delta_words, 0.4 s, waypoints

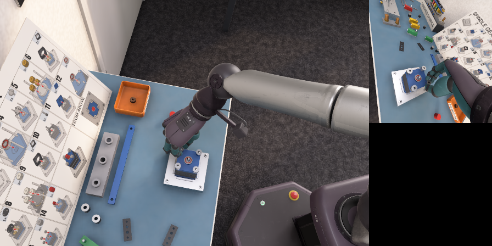R 39 819 309, 1 100 0, -83 1 -56, 8, tips 15 35 125, 24 58 125, 6 57 125, -10 41 57, -22 41 51. Base. Camera 925, 5 91 42, 100 -6 0

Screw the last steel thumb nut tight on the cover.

R right 1 down 1 near 1 cw 47 close 8t501511497i499497499m500497498r500500500l500500500 B500500500
